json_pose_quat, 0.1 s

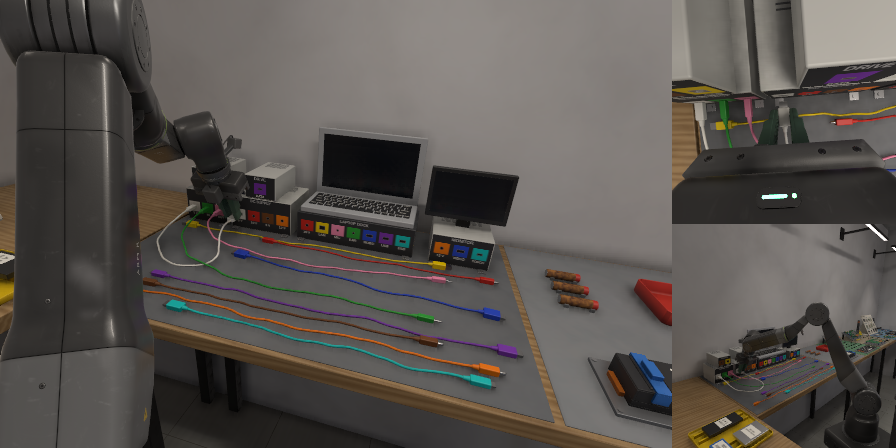R 589 392 52, 42 12 -90, 29 -96 0, 16. Base. Camera 27 -227 392, 79 46 -40, 53 -85 6
{"arm": {"position": [0.589, 0.392, 0.052], "rotation": [0.032, -0.965, -0.141, -0.220], "gripper": 0.016}, "base": [0.000, 0.000, 0.000]}

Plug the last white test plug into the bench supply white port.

{"arm": {"position": [0.590, 0.392, 0.052], "rotation": [0.032, -0.965, -0.140, -0.220], "gripper": 0.000}}
